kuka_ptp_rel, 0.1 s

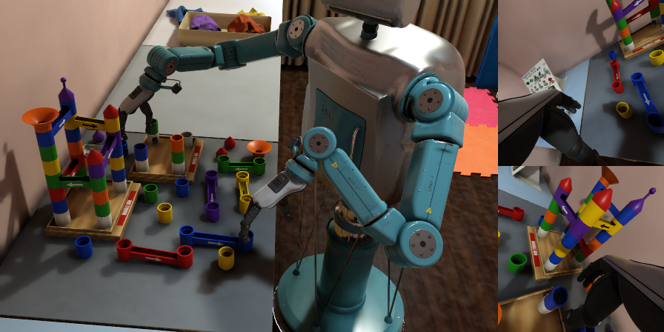R joints 40 58 -23 100 52 -70 22, 555 -393 882, 0 2 -100, 100 2 0, 57, tips 15 10 124, 21 83 125, 4 82 125. L joints 46 33 -38 133 26 -109 52, 462 167 916, 0 0 -100, -100 0 0, 96, tips 15 12 123, 21 -106 124, 4 -106 125. Torso joints 255. Base. Camera 960 863 1663, -44 -69 -57, -86 51 4

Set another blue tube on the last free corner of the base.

R: PTP_REL {A1 0.33, A2 -0.37, A3 0.09, A4 0.26, A5 -2.55, A6 -1.87, A7 4.18}
R: GRIP(56.8)
